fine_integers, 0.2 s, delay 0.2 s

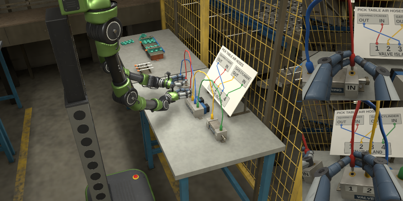R 569 57 970, 99 10 1, 10 -99 9, 6, tips 0 -13 142, 12 10 145, -12 11 146. L 598 209 969, 100 1 1, 1 -100 -6, 6, tips 0 12 143, 12 -11 146, -12 -12 146. Base. Camera -26 -1524 2003, 18 82 -54, 96 -26 -9
56859,5681,96992,-21917,-2038,-22278,617,0,-1272,14230,1151,1026,14534,-1152,1084,14565,59800,20875,96882,-21730,500,-21947,628,0,1183,14292,1152,-1123,14582,-1151,-1187,14608,0,0,0

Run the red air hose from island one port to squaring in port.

56868,5769,96511,-21918,-2039,-22277,0,0,1415,12707,1152,-1271,13300,-1152,-1335,13296,59892,20914,96392,-21727,507,-21944,0,0,-1667,12617,1152,1209,13353,-1152,1340,13324,-1,-2,0
